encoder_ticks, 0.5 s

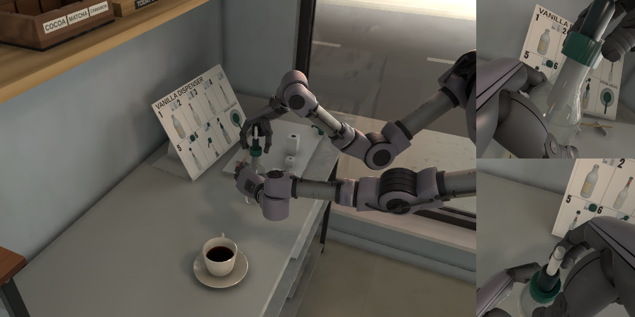R joints 43 -10 88 -13 -98 41, 651 -197 987, 7 35 -93, 82 -56 -15, 60, tips 15 9 124, 24 83 125, 5 84 125, -11 40 66, -27 37 60. L joints 53 -21 29 69 -49 -25, 646 -202 890, -23 -89 -41, -91 34 -23, 54, tips 16 -11 124, 24 -81 125, 5 -80 125, -14 -80 122, -34 -76 109. Torso joints 400. Base. Camera 694 895 1694, 1 -82 -57, -100 -1 0
2541,1936,3048,1902,931,2515,60,15,9,124,24,83,125,5,84,125,-11,40,66,-27,37,60,2656,1812,2374,2830,1485,1769,54,16,-11,124,24,-81,125,5,-80,125,-14,-80,122,-34,-76,109,400,0,0,2048

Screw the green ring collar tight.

2563,1990,3035,2089,913,2341,53,15,12,124,24,81,125,5,81,125,-11,41,66,-27,38,59,2651,1815,2386,2819,1479,1840,81,15,2,124,25,-96,125,5,-95,125,-15,-95,122,-37,-91,108,400,0,0,2048
